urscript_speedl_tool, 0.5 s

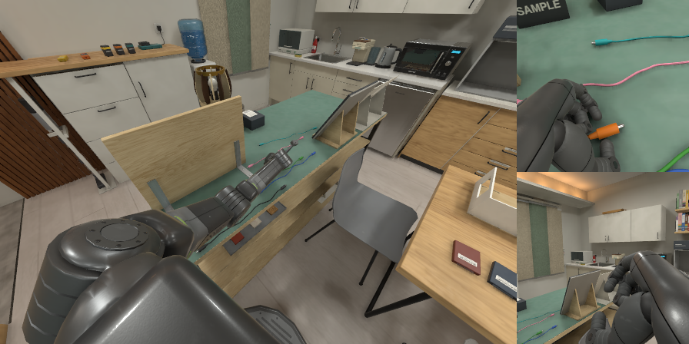R 496 157 50, -43 49 76, 44 -62 65, 15, tips 17 25 107, 17 68 108, 6 43 75, -10 40 66, -22 39 60. L 104 612 693, 37 87 33, 67 0 -74, 15, tips 17 -26 106, 17 -68 108, 6 -44 74, -10 -40 66, -21 -39 59. Base. Head 35 44. Camera 609, 0 69 72, 100 0 0

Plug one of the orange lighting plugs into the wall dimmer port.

speedl(in_tool([0.000, 0.000, -0.001, 0.00, 0.00, 0.00]), a=5) # right
rq_move(214) # right
set_thumb([0.000, 0.000, 0.000]) # right
set_index([0.000, 0.000, 0.000]) # right
set_middle([0.000, 0.000, 0.000]) # right
set_ring([0.000, 0.000, 0.000]) # right
set_little([0.000, 0.000, 0.000]) # right
speedl(in_tool([-0.001, 0.001, 0.001, 0.00, 0.00, 0.00]), a=5) # left
rq_move(234) # left
set_thumb([0.001, -0.011, -0.001]) # left
set_index([-0.001, 0.011, 0.001]) # left
set_middle([0.000, 0.000, 0.000]) # left
set_ring([0.000, 0.000, 0.000]) # left
set_little([0.000, 0.000, 0.000]) # left
set_base([0.000, 0.000, 0.000])
set_head([0.00, 0.00])
